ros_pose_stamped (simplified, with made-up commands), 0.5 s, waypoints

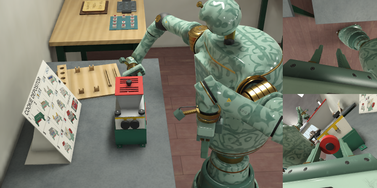R 333 -403 116, 26 97 1, 84 -22 -50, 55. L 312 348 327, -1 1 -100, -52 -85 0, 42. Base. Camera 733 1142 1125, -23 -80 -56, -96 29 -2
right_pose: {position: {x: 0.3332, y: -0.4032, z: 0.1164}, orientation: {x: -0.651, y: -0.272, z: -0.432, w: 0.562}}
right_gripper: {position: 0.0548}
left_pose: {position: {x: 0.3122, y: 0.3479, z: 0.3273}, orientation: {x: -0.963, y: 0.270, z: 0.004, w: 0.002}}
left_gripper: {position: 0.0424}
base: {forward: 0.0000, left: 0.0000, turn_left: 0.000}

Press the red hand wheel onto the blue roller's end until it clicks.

right_pose: {position: {x: 0.3380, y: -0.3857, z: 0.1174}, orientation: {x: -0.651, y: -0.272, z: -0.432, w: 0.562}}
right_gripper: {position: 0.0444}
left_pose: {position: {x: 0.3120, y: 0.3481, z: 0.3273}, orientation: {x: -0.963, y: 0.270, z: 0.003, w: 0.002}}
base: {forward: -0.0001, left: -0.0001, turn_left: 0.000}
